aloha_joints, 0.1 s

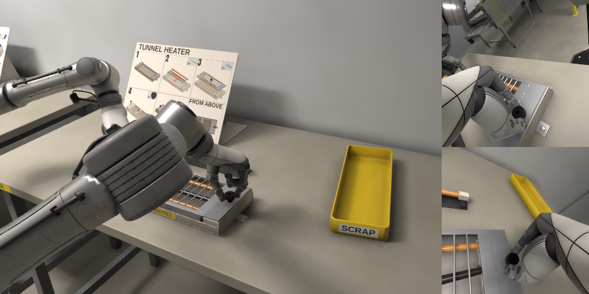R joints -54 137 51 114 75 -68 103, 623 -414 58, 0 -1 -100, 73 -69 0, 9, tips 16 33 134, 16 67 135, 7 47 73, -11 44 65. L joints 94 28 -62 68 125 -87 -62, 641 -60 58, 0 1 -100, 57 82 1, 9, tips 15 -31 134, 16 -66 136, 7 -47 72, -11 -44 64. Torso joints 525. Base. Camera -92 -833 605, 76 46 -46, 49 -87 -6
[1.640, 0.485, -1.078, 1.189, 2.175, -1.515, -1.077, 0.09, 0.015, -0.031, 0.134, 0.016, -0.066, 0.136, 0.007, -0.047, 0.072, -0.011, -0.044, 0.064, -0.949, 2.399, 0.896, 1.988, 1.315, -1.192, 1.792, 0.08, 0.016, 0.033, 0.134, 0.016, 0.067, 0.135, 0.007, 0.047, 0.073, -0.011, 0.044, 0.065, 0.525, 0.000, 0.000, 0.000]

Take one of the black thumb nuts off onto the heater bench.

[1.631, 0.626, -1.150, 1.449, 2.076, -1.211, -0.655, 0.00, 0.016, -0.048, 0.129, 0.019, -0.047, 0.130, 0.007, -0.047, 0.069, -0.011, -0.045, 0.062, -0.894, 2.309, 0.827, 2.008, 1.300, -0.942, 1.428, 0.00, 0.017, 0.049, 0.129, 0.019, 0.051, 0.130, 0.007, 0.047, 0.070, -0.011, 0.045, 0.062, 0.523, 0.000, 0.000, 0.000]
